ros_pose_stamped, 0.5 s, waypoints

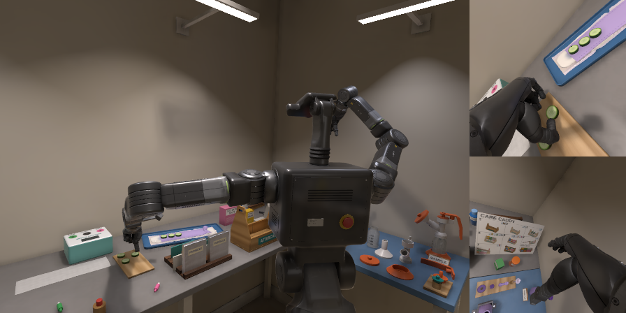R 481 -292 563, 0 0 -100, 100 0 0, 96, tips 15 -12 123, 21 106 124, 4 106 125, -13 107 122, -28 104 102. L 298 662 43, 2 0 -100, -96 -27 -2, 28, tips 16 -17 107, 16 -77 108, 6 -43 74, -10 -40 66, -21 -39 59. Base. Camera -797 386 597, 98 -13 -13, -13 -99 3
right_pose: {position: {x: 0.4805, y: -0.2915, z: 0.5631}, orientation: {x: -0.707, y: -0.707, z: 0.000, w: 0.002}}
right_gripper: {position: 0.0960}
right_thumb: {thumb_x: 0.0150, thumb_y: -0.0120, thumb_z: 0.1231}
right_index: {index_x: 0.0211, index_y: 0.1056, index_z: 0.1242}
right_middle: {middle_x: 0.0040, middle_y: 0.1063, middle_z: 0.1253}
right_ring: {ring_x: -0.0125, ring_y: 0.1067, ring_z: 0.1216}
right_little: {little_x: -0.0281, little_y: 0.1044, little_z: 0.1022}
left_pose: {position: {x: 0.2982, y: 0.6622, z: 0.0432}, orientation: {x: -0.797, y: 0.604, z: -0.009, w: 0.005}}
left_gripper: {position: 0.0276}
left_thumb: {thumb_x: 0.0162, thumb_y: -0.0174, thumb_z: 0.1065}
left_index: {index_x: 0.0163, index_y: -0.0765, index_z: 0.1079}
left_middle: {middle_x: 0.0065, middle_y: -0.0434, middle_z: 0.0740}
left_ring: {ring_x: -0.0097, ring_y: -0.0401, ring_z: 0.0658}
left_little: {little_x: -0.0214, little_y: -0.0394, little_z: 0.0593}
base: {forward: 0.0000, left: 0.0000, turn_left: 0.000}

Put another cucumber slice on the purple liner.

right_pose: {position: {x: 0.4796, y: -0.2920, z: 0.5632}, orientation: {x: -0.707, y: -0.707, z: 0.000, w: 0.002}}
right_thumb: {thumb_x: 0.0149, thumb_y: -0.0120, thumb_z: 0.1231}
left_pose: {position: {x: 0.2460, y: 0.7018, z: 0.0416}, orientation: {x: -0.791, y: 0.611, z: -0.009, w: 0.005}}
left_gripper: {position: 0.0273}
left_thumb: {thumb_x: 0.0158, thumb_y: -0.0177, thumb_z: 0.1065}
left_index: {index_x: 0.0163, index_y: -0.0766, index_z: 0.1078}
left_middle: {middle_x: 0.0065, middle_y: -0.0434, middle_z: 0.0741}
left_ring: {ring_x: -0.0097, ring_y: -0.0401, ring_z: 0.0659}
left_little: {little_x: -0.0213, little_y: -0.0394, little_z: 0.0594}
base: {forward: 0.0000, left: 0.0001, turn_left: 0.000}
